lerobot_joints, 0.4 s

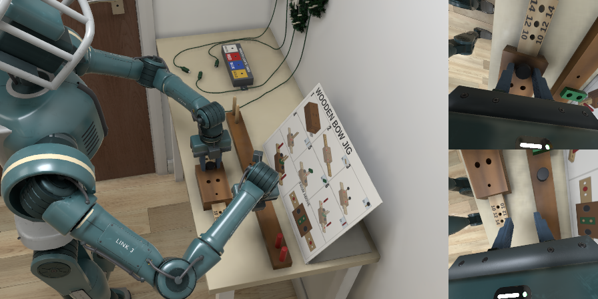R joints 53 34 -49 89 -106 92 -48, 507 -146 113, 0 35 -94, 100 0 0, 40. L joints 55 19 -68 94 -122 100 159, 438 46 61, 0 -1 -100, 100 6 0, 35. Torso joints 502. Base. Camera 245 -873 1185, 16 65 -75, 98 -21 3
{"right_j1.pos": 52.8, "right_j2.pos": 33.9, "right_j3.pos": -48.7, "right_j4.pos": 88.8, "right_j5.pos": -106.2, "right_j6.pos": 91.9, "right_j7.pos": -48.3, "right_grip.pos": 36, "left_j1.pos": 55.4, "left_j2.pos": 18.7, "left_j3.pos": -67.8, "left_j4.pos": 93.9, "left_j5.pos": -122.0, "left_j6.pos": 100.1, "left_j7.pos": 159.4, "left_grip.pos": 32, "t1.pos": 501.7, "forward.pos": 0.0, "left.pos": 0.0, "turn_left.pos": 0.0}

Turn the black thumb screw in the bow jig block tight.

{"right_j1.pos": 52.8, "right_j2.pos": 33.9, "right_j3.pos": -48.7, "right_j4.pos": 88.8, "right_j5.pos": -106.2, "right_j6.pos": 91.9, "right_j7.pos": -48.3, "right_grip.pos": 36, "left_j1.pos": 55.4, "left_j2.pos": 18.7, "left_j3.pos": -67.8, "left_j4.pos": 93.8, "left_j5.pos": -122.1, "left_j6.pos": 100.0, "left_j7.pos": 159.3, "left_grip.pos": 0, "t1.pos": 501.7, "forward.pos": 0.0, "left.pos": 0.0, "turn_left.pos": 0.0}
